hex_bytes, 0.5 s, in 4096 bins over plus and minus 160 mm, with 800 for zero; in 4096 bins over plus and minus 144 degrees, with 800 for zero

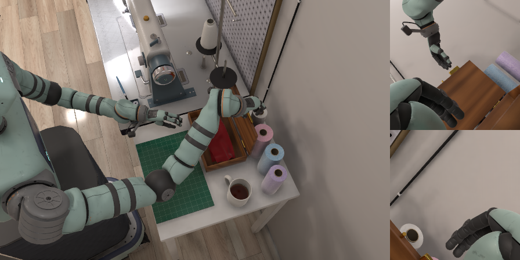R 192 943 551, 16 99 6, 91 -17 37, 25, tips 13 20 105, 17 58 105, 4 58 105. L -58 1110 596, 78 62 -10, -62 78 8, 26, tips 13 -20 105, 18 -58 105, 4 -58 105. Base. Camera 1195, 1 89 46, 100 -1 0

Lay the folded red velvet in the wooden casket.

80080F807800800800AFA8008008008008008008008008008018077FE7FF8007FFAEA800800800800800800800800800800800800
